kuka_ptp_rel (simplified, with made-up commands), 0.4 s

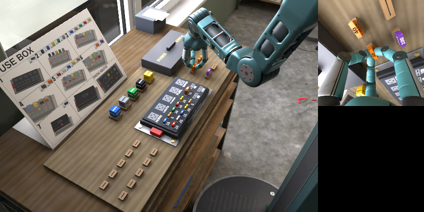R joints 37 11 92 -22 -69 -146, 392 -283 49, 0 1 -100, -34 94 0, 5, tips 0 -8 150, 14 8 152, -7 4 151. Torso joints 750. Base. Camera 192 638 756, 25 -66 -71, -94 -35 -1

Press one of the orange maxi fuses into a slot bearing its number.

PTP_REL {A1 -0.32, A2 -0.01, A3 3.67, A4 0.27, A5 -3.51, A6 -1.10}
GRIP(16.2)
SET_thumb({thumb_x 0.0, thumb_y 5.6, thumb_z -3.7})
SET_index({index_x -7.6, index_y -3.4, index_z -7.2})
SET_middle({middle_x 6.5, middle_y -3.5, middle_z -7.2})
